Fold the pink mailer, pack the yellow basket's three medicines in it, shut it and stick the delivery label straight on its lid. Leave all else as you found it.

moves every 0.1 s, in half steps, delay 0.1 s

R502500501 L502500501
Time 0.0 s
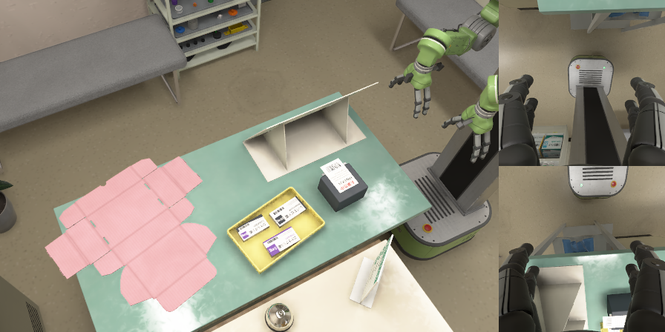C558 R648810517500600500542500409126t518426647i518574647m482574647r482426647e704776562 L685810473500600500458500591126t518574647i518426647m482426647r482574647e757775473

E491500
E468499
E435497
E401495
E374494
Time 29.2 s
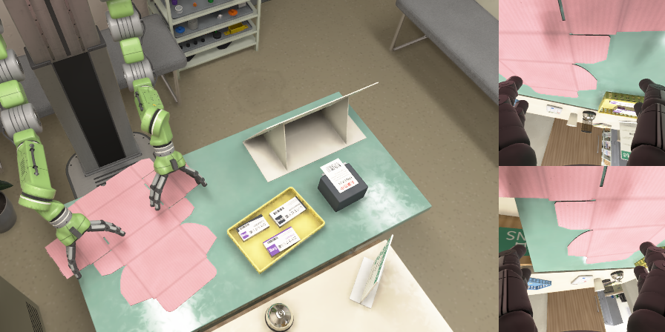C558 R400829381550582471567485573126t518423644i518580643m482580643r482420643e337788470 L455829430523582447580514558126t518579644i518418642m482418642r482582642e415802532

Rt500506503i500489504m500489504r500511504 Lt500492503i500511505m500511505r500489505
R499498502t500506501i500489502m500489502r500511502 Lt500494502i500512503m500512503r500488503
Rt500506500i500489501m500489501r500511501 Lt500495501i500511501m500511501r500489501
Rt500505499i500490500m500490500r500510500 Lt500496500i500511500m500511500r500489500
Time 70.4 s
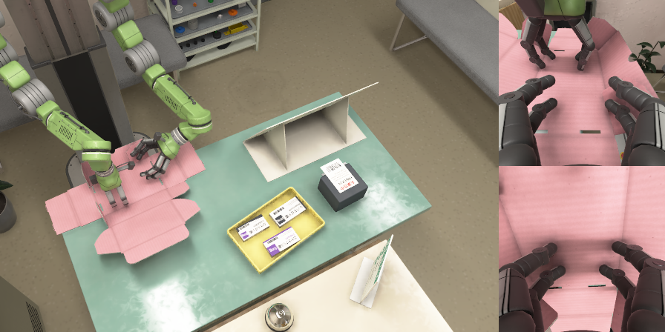C558 R398849443500600500544500410079t518454647i518549646m482535646r482465646e340789493 L419842466421544458453500588073t519544647i518456647m482456647r482543646e418796545

Rt500501500i500490501m500517501r500482501 L561490495
Rt500504500i500488501m500515501r500483501 L567492496504498502500
Ri500488501m500514501r500483501 L570492495507492504500r500501500
Ri500488501r500484500 L563492492517482506500r500499500
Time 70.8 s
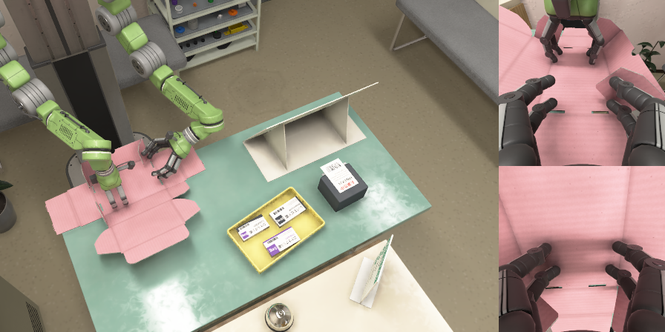C558 R398849443500600500544500410079t518454646i518549646m482544646r482458646e340789493 L432840465421544457452498588073t519544647i518456647m482456647r482546647e427793540

Rt500501500i500487501r500485500 L548490486530470511500
Ri500487501m500512500r500487500 L535490480537462515500
Ri500486501r500492500 L527492478539460516500
Ri500485501r500494501 L527492478538460517500
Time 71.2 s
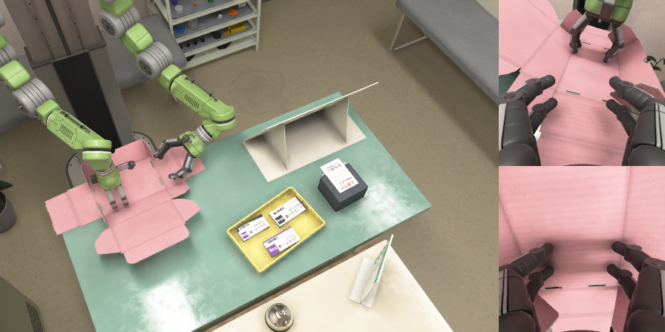C558 R398849443500600499544499410078t518455646i518548646m482548646r482449646e340789493 L443838462427547450435475572073t519544647i518456647m482456647r482545647e429791539

Ri500485501m500506500r500496501 L527490478537460516500
Ri500484501m500501501r500497502 L528492476537460515500
Rm500495500r500499501 L527492473537460515500
Rm500493500r500500501 L528490472538460517500
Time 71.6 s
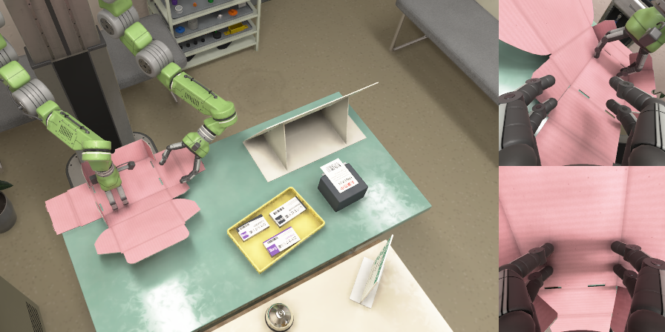C558 R398849442500600500544500410076t518455646i518547646m482554647r482448646e340789493 L449837456436553444423451541073t519544647i518456647m482456647r482545647e430789538

Ri500483500m500492500r500502501 L527492469538460517500
Rm500491500r500503501 L530490464537460515500
Rm500492500r500504501 L529492461537460515500
Ri500482500m500492500r500506501 L526500462533464515500
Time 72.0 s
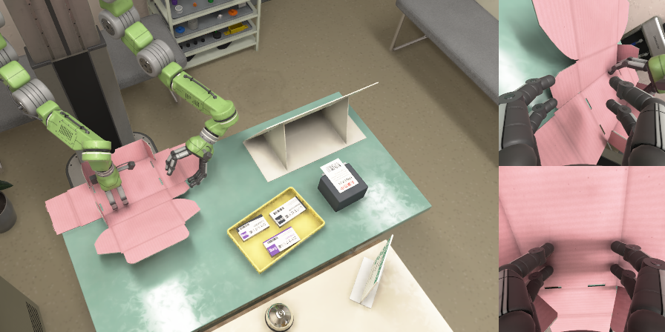C558 R398849442500600500544500410076t518455646i518547646m482549646r482448647e340789493 L456835449445562443424435503073t519544647i518456647m482456647r482545647e432785534

Rm500493500r500507501 L521516464526472511500
Ri500481500m500494501r500508501 L509526469517482506500
Rr500509501 L490526470
Rr500511501 L474518476
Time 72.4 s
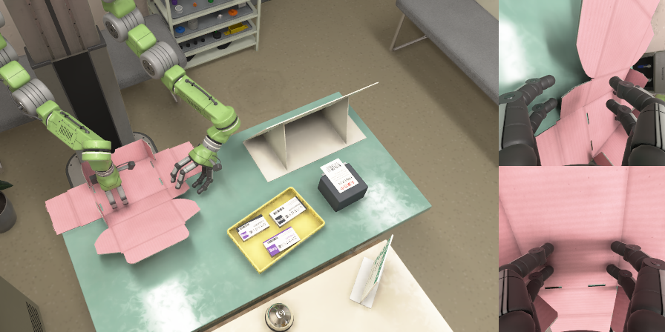C558 R398849442500600500544500410076t518455646i518547647m482544646r482449646e340789493 L459839442450567445431431479073t519544647i518456647m482456647r482545647e435783529

Ri500482500r500512501 L464504482
Rr500513501 L462490494
Rm500496501r500514501 L469476509
Rr500515500 L470468519
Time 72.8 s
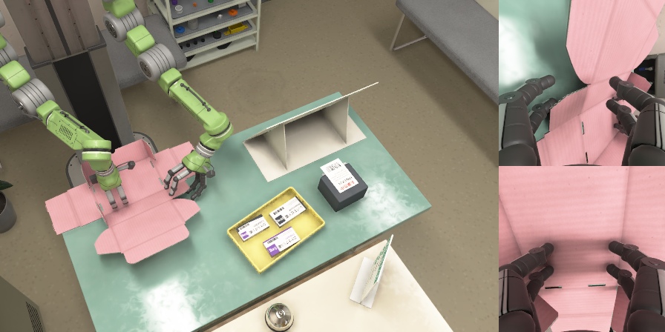C558 R398849443500600500544500410073t518455646i518544647m482545647r482449647e340789493 L452839440451567445430431479073t519544647i518456647m482455647r482545647e431784530

Rr500516500 L468464519
Rm500496500r500516500 L461466511
Ri500485499 L455472500
L452478489m500503500
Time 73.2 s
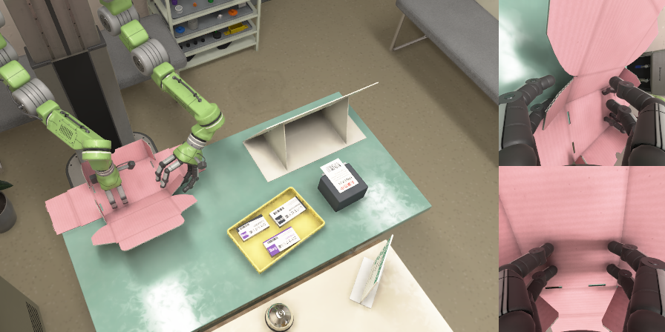C558 R398849443500600500544500410072t518455646i518543647m482545647r482455646e340789493 L446832443451567445430432479073t519544647i518456647m482453647r482545647e425784535

Ri500486499 L450486479m500504500
Ri500490500 L452496471
Ri500494501m500494501 L456506464m500504500
Ri500496501 L463512463m500504500
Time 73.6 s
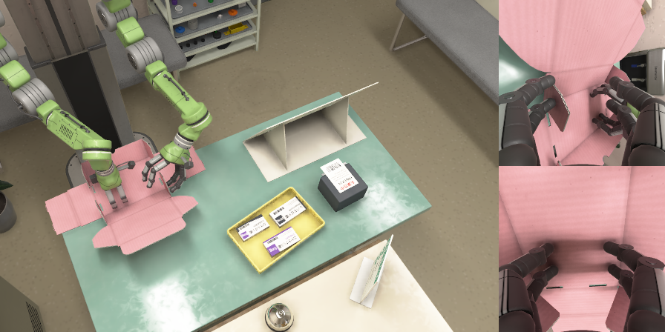C558 R398849443500600500544500410066t518455646i518537646m482546646r482456646e340789493 L436830439451567445430432479073t519544647i518456647m482453646r482545647e422784535

Ri500497501 L469516468m500505500
Ri500499501m500493501 L475520474
Ri500501502r500509501 L480522478
Ri500502502 L486520484m500501500
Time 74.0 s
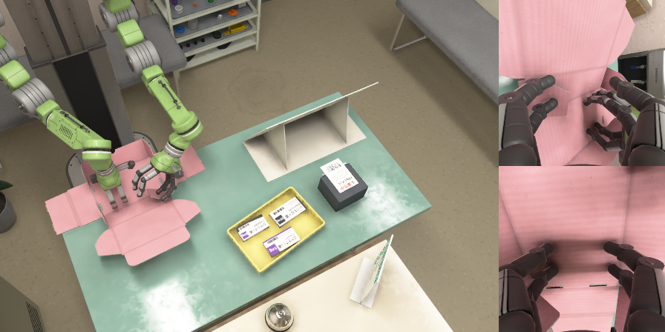C558 R398849443500600500544500410066t518455646i518537646m482547646r482457646e340789493 L430833432450567445430431479073t519544647i518456647m482458646r482545647e421785532

Ri500503502m500492501
Ri500505502 Lm500499500
Ri500506501r500508500 Lm500498500
Ri500508501m500491500r500507500
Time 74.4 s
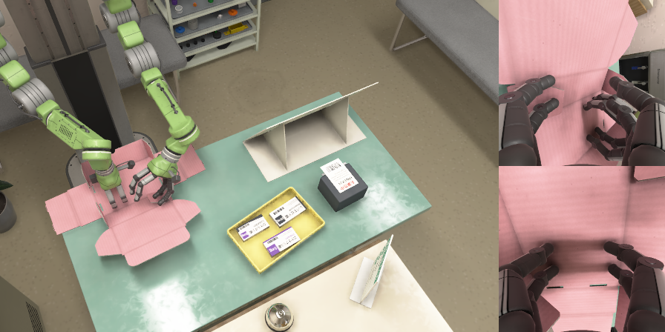C558 R398849443500600500544500410067t518455646i518538646m482547647r482457647e340789493 L428835431451567445430431479073t519544647i518456647m482458646r482545647e421785531

Ri500509501 L503490504t500505500i500494500m500492501r500505500
Ri500510501m500490500 L511472514498496504500t500511500i500489500m500484500r500510500
Ri500512501m500489501r500506501 L520464522497496505500t500515500i500485500m500477499r500515500
Ri500513501r500505501 L531468527496496507500m500479498
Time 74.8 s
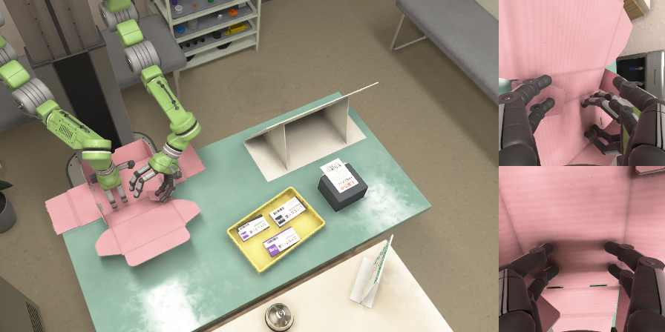C558 R398849443500600500544500410067t518455646i518538646m482547646r482457646e340789493 L431830434450566443432430478093t519554647i518446647m482444647r482554647e420784534

Ri500514501m500489501 L541476525496496512500m500485498
Ri500515501m500488501r500504501 L550484525497494514500m500498500r500502500
Ri500515500r500503501 L556496518496494516500m500506501
Ri500516500m500487500 L561512504497496514500m500508501
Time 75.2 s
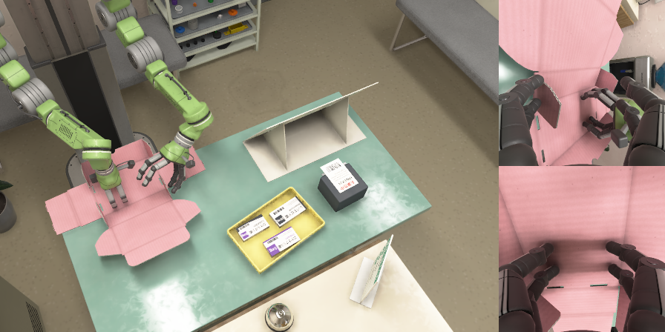C558 R398849443500600500544500410071t518455646i518542647m482547647r482458647e340789493 L440826440447559439440423478104t519560647i518440647m482434646r482560647e424783536

Rr500502501 L553532489497498514500
Rm500487500 L540544475497502514500
Rm500487500r500502501e498508499 L524546474496504516500e552486455
Ri500505501r500502501e498500499 L513534480495508518500e529488474
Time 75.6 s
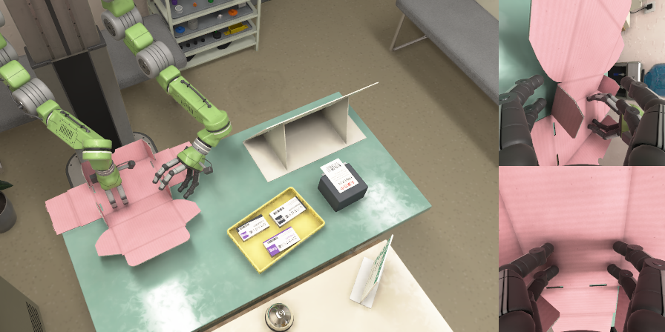C558 R398849443499600500544500410079t518455646i518550646m482545646r482457647e340789493 L449833436440551438449416481104t519560647i518440647m482439646r482560647e435782528

Ri500504501 L501522485495510518500e544492462
Ri500503501r500502501e498504499 L489510486494514520500e541494460
Ri500502501 L478498482494516524500
Ri500501501r500501501 L465496480495520527500
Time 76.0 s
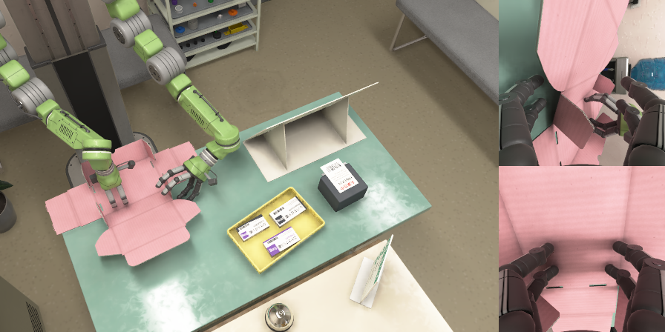C558 R398849443500600500544500410079t518455646i518550647m482542646r482456646e340788493 L447836433427538443461409489105t519560647i518440647m482439646r482560647e443780519

Ri500500501m500493501 L469494482498516521500
Ri500499501 L482496491499508511500
Ri500499501m500495501r500501501
Ri500498501
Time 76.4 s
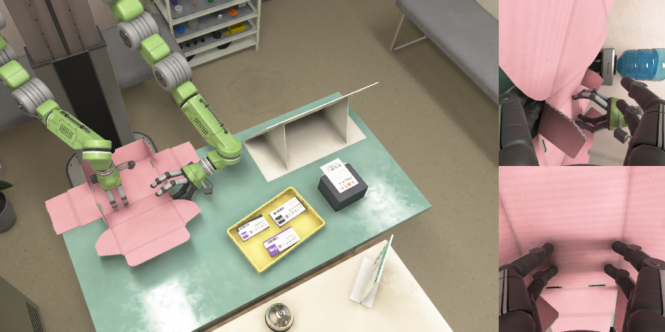C558 R398849443500600500544500410078t518455646i518549647m482541647r482455647e340788493 L443834431420529448470405493105t519560647i518440647m482439646r482560647e448777512

Rm500497501 L498500499
Ri500497500 L495492504495504497500t500506500i500493500m500494500r500507500
Ri500496500m500498500 L488478514485510494500t500512500i500488500m500489500r500512500
Ri500495500r500500501 L484470523477512493500t500516498i500483498m500483498r500516498
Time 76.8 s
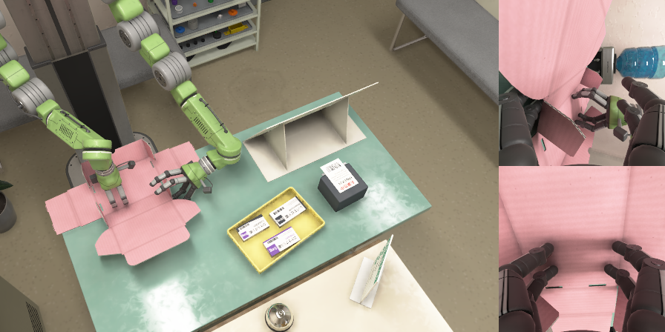C558 R398849443500600500544500410078t518455646i518549646m482541646r482455646e340788493 L442832433419528449468405498117t519566647i518433647m482433646r482567647e447777514

Ri500494501m500500501 L482472527471514490500t500517494i500482493m500483494r500517494
L483476529470516489500t500517491i500480488m500483491r500517491
Ri500493501m500501501 L484480532469518491500t500518488i500477483m500482489r500518488
Ri500492501m500502501 L485484533469518491500t500518486i500473479m500480487r500520487
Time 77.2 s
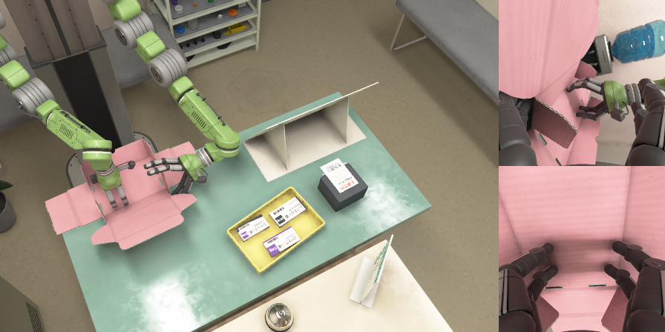C558 R398849443500600500544500410078t518455646i518549646m482541646r482456647e340788493 L439827439416524452462410522126t519588638i518409636m482413639r482587639e443779519

Ri500491501 L484488535467518490500t500513489m500485490r500515490
Ri500490501m500503501 L482492536466518487500i500490492
Ri500489501m500504501 L482494536467518485500i500494494
Ri500488501m500505501 L480496535469518486500
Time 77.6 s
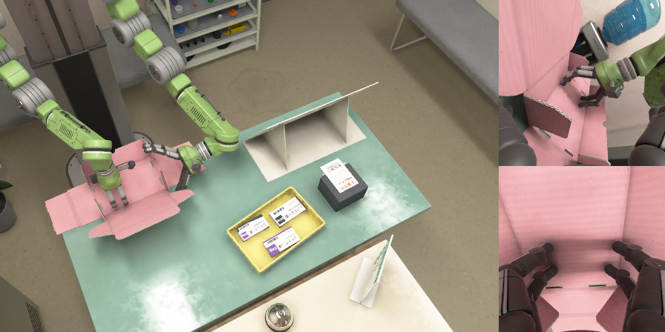C558 R398849443500600500544500410078t518455646i518549646m482541646r482456647e340788493 L436825447412522457458422547126t519601627i518398628m482398629r482601629e440781523

Rm500506501 L480500535469518486500i500495495
Ri500487500r500499501 L480504535466518487500
Ri500486500m500507501 L479508532464520486500
Ri500485500m500508501 L479512532464520486500
